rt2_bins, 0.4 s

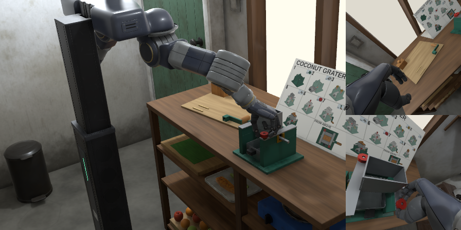R 391 -329 146, 0 0 -100, 88 -48 0, 26, tips 15 23 125, 24 65 125, 6 64 125, -10 40 66, -22 39 60. L 303 333 307, 0 0 -100, -98 20 0, 33, tips 15 -23 124, 23 -71 126, 7 -71 126, -10 -41 66, -21 -39 60. Base. Camera -478 -1396 870, 40 82 -42, 87 -48 -10

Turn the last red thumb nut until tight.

0 128 128 127 128 128 128 241 131 157 116 126 117 123 127 116 121 128 128 124 129 128 126 128 128 128 128 128 128 168 128 128 128 128 128 128 128 128 128 128 128 128 128 128 128 128 128 128
